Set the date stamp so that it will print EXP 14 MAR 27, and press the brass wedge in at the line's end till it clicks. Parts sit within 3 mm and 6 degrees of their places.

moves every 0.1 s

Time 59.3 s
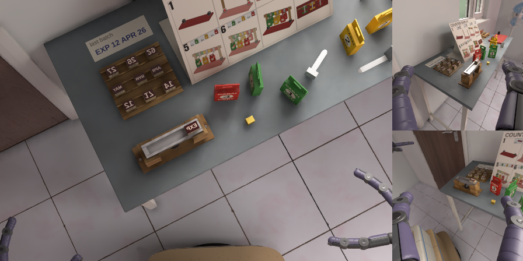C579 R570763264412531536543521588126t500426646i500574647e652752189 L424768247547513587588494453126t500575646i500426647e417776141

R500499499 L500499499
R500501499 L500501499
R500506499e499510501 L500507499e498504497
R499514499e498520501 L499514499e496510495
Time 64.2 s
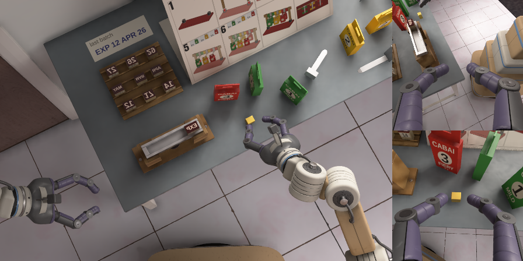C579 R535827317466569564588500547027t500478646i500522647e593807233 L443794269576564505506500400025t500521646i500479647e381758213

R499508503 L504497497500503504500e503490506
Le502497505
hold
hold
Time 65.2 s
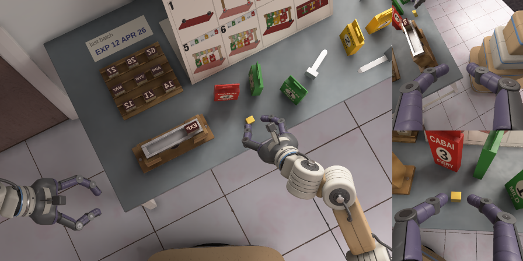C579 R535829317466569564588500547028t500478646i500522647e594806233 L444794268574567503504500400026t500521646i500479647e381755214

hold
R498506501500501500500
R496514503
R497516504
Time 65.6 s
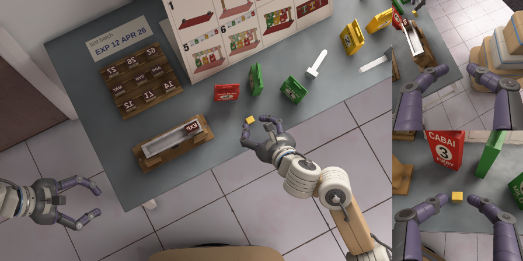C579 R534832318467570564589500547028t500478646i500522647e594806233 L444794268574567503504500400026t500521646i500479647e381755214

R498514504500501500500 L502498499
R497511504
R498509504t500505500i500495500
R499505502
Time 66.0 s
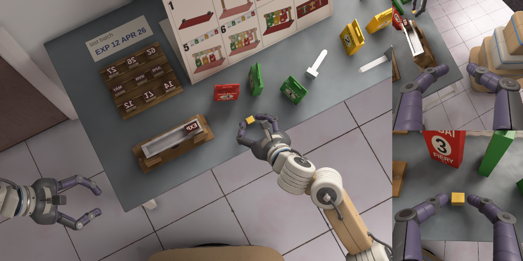C579 R533838321467570564589500546026t500479646i500521647e594806234 L444793268574567503504500400026t500521646i500479647e381755214

Rt500505500i500494500
Rt500502499i500496499
Rt500509497i500487495
Rt500517493i500476489
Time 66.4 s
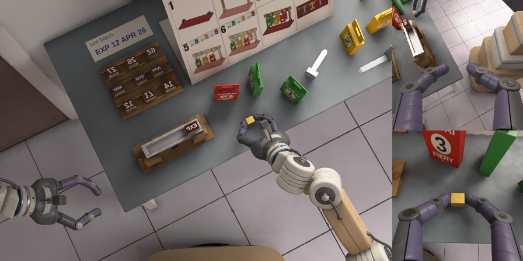C579 R532838321467570564589500546018t500483646i500517647e594806234 L444793268574567503504500400026t500521646i500479647e381755214

R501498499t500521490i500470484
R501493499
R501487499t500520490
R501477497i500470485
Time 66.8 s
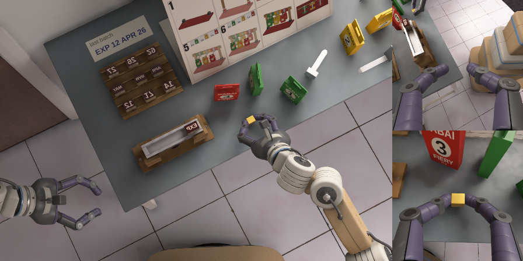C579 R532836321467570564589500546014t500485645i500515646e594806234 L444793268574567503504500400026t500521646i500479647e381755214

R503468494500500501500t500520491
R506460492502499502500e493497504
R509455489506499503500e496499501
R515455486511499505500e506507491
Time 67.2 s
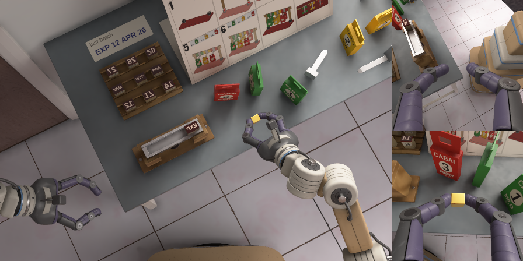C579 R534820318465566567589500546014t500485645i500515646e591806234 L444793268574567503504500400026t500521646i500479647e381755214

R522457481515498508500e519513482
R530464475515493509500e531512478
R536473469512488507500e541507476
R542481463508484505500e562495475
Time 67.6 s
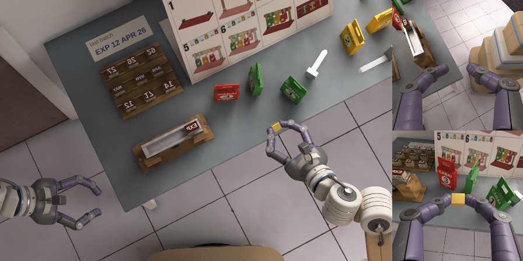C579 R546805308452547574584500554014t500485645i500515646e603811225 L444793268574567503504500400026t500521646i500479647e381755214

R544488460504481503500e578480473
R544492459500479500500e581466472
R543491460497479497500e568457475
R543490460494479494500e560448478
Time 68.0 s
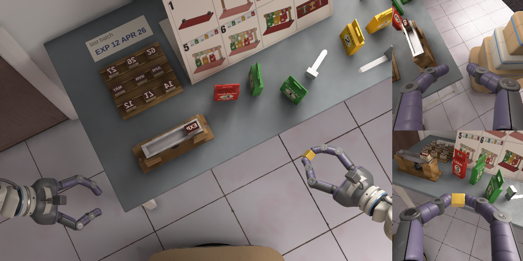C579 R562801293435544561568499573014t500485645i500515646e635798213 L444793268574567503504500400026t500521646i500479647e381755214

R542490461493479492500e552441480
R542491461493480490500e542437483
R540490463493481488500e532436486
R532492469494484490500e520447491
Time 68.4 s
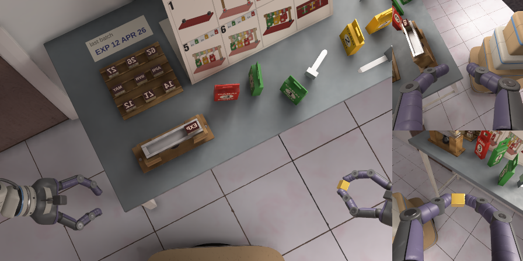C579 R581798275428560534542499591014t500485645i500515646e654773205 L444793268574567503504500400026t500521646i500479647e381755214

R525493476496488492500e512460494
R514496486498493495500e505479497
R505498494
hold
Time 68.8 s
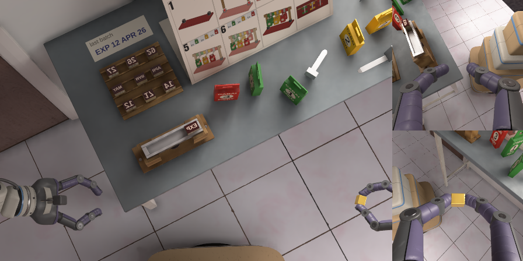C579 R588797269430567523531500595014t500485645i500515646e657762203 L444793268574567503504500400026t500521646i500479647e382756214

hold
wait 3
R499500498
hold
hold
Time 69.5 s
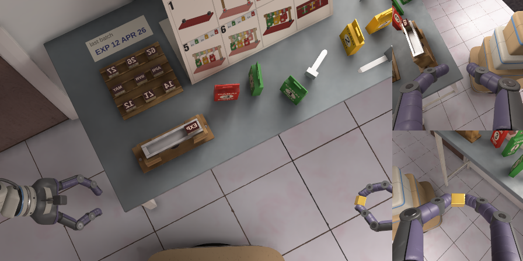C579 R588797269430567523531500595014t500485645i500515646e657762203 L444793268574567503504500400026t500521646i500479647e382756214

hold
B501499501
B506496505
B512491510
B518486515
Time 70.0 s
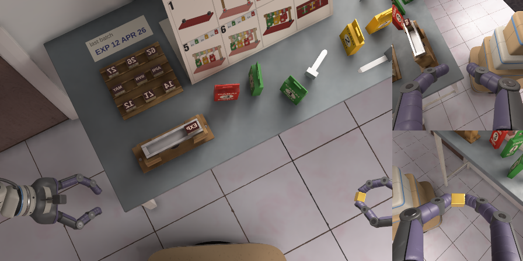C579 R588797272429567522530499595014t500485645i500515646e658762208 L444793269574567504505500400026t500521646i500479647e383756215

B524482520
B530478525
B535475528
B539472532
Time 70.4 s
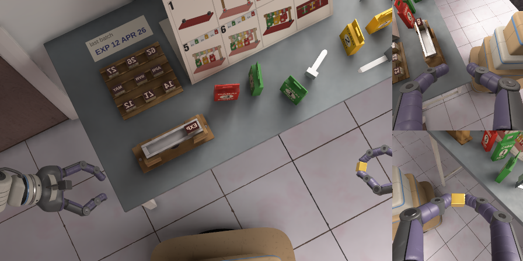C579 R590797290428567517523500597014t500485645i500515646e664762231 L447793277574567509512500401026t500521646i500479647e389756218

B543469535
B546467538
B548466539
B550465541
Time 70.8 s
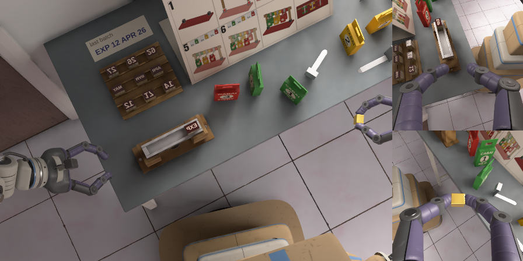C579 R589797314426567510513500599014t500485645i500515646e670762267 L448793287573567516522500402026t500521646i500479647e398756224

B549466539
B548466538
B546467538
B544468537
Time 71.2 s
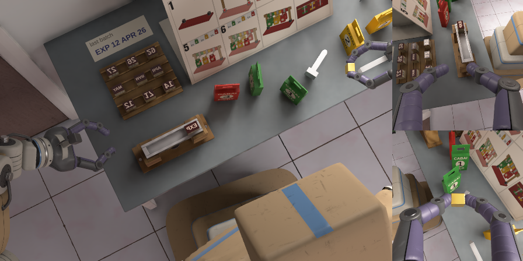C579 R585797347426567500500500600014t500485645i500515646e671762306 L449793302570567526535500406026t500521646i500479647e406755231

B540471533
B537473530
B531478525
B526481521
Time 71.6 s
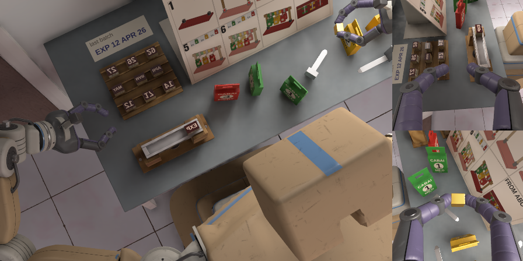C579 R580797370426567493491500600014t500485645i500515646e670762336 L449793312567567532543500410026t500521646i500479647e412755237

R500498497500500500500 B520486516
B514490512
B507494506
hold
